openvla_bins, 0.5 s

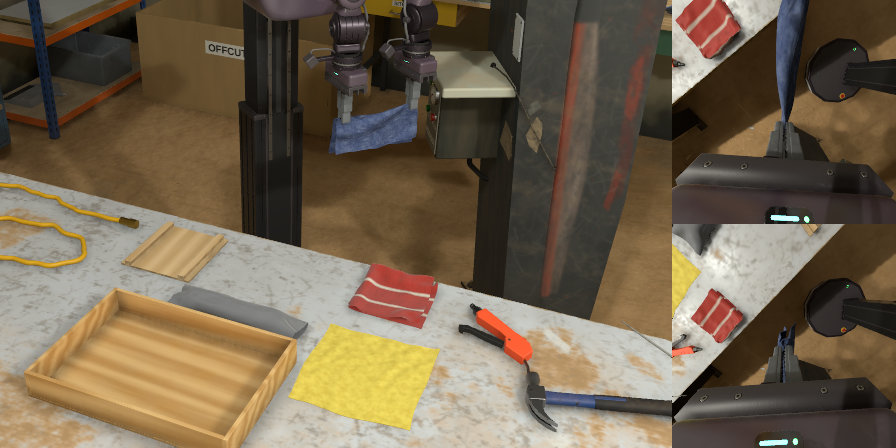R 19 -244 1888, -4 85 52, -49 -47 73, 3. L 179 -286 1968, -3 85 52, -49 -47 73, 3. Base. Camera 1114, 3 -85 -53

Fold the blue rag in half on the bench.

129 129 127 128 128 128 10 129 129 127 128 128 128 10 179 148 93
